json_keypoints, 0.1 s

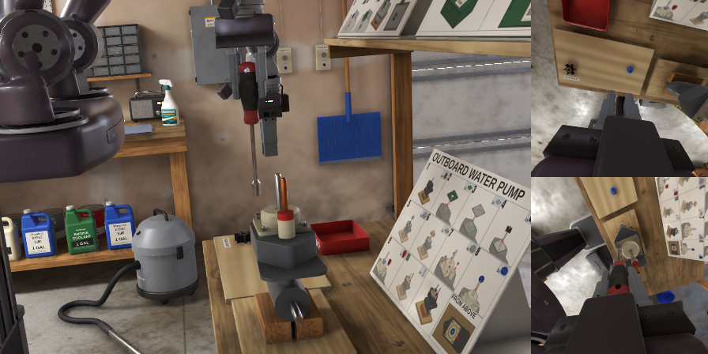R 377 -65 434, -1 -1 -100, 98 -20 -1, 31. L 437 184 284, 0 0 -100, 1 -100 0, 19. Base. Camera 267 -1110 533, 12 97 -23, 99 -14 -7
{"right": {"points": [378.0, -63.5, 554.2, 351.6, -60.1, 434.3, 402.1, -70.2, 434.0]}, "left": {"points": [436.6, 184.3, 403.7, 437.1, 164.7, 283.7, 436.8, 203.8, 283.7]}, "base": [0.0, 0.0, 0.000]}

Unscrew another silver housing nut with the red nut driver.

{"right": {"points": [384.2, -64.9, 554.4, 366.6, -52.3, 434.6, 398.0, -79.5, 434.3]}, "left": {"points": [436.6, 184.4, 403.6, 437.0, 164.8, 283.6, 436.9, 203.9, 283.6]}, "base": [0.2, -0.1, 0.000]}
